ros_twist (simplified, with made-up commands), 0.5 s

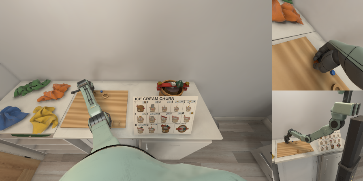R 854 88 30, 0 0 -100, 100 -9 0, 9, tips 19 42 149, 31 68 150, 8 71 150, -13 48 75. Base. Head -25 49. Camera 101 -34 791, 60 -28 -75, -43 -90 0

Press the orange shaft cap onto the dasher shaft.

twist: {linear: {x: -0.031, y: -0.062, z: 0.070}, angular: {x: -0.02, y: 0.01, z: -0.07}}
gripper: {position: 0.000}
thumb: {thumb_x: 0.000, thumb_y: 0.000, thumb_z: 0.000}
index: {index_x: 0.000, index_y: 0.000, index_z: 0.000}
middle: {middle_x: 0.000, middle_y: 0.000, middle_z: 0.000}
ring: {ring_x: 0.000, ring_y: 0.003, ring_z: -0.009}
cmd_vel: {linear: {x: 0.000, y: 0.000}, angular: {z: 0.000}}
head: {pan: 0.00, tilt: 0.00}
